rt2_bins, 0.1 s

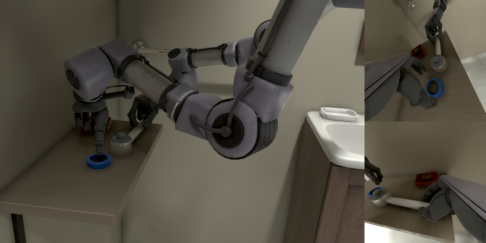R 592 19 20, -30 64 -70, 90 43 0, 14, tips 15 31 124, 21 59 125, 5 62 125, -12 43 56, -28 41 51. L 510 244 61, 0 0 -100, -77 64 0, 74, tips 15 -2 124, 25 -91 125, 5 -91 125, -11 -40 66, -27 -37 59. Base. Camera -115 749 415, 56 -75 -35, -79 -61 4

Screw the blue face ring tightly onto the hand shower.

0 128 128 128 128 128 128 254 128 128 128 128 128 128 128 128 128 128 128 128 128 128 128 129 128 122 128 128 128 59 128 128 128 128 128 128 128 128 128 128 128 128 128 128 128 128 128 128
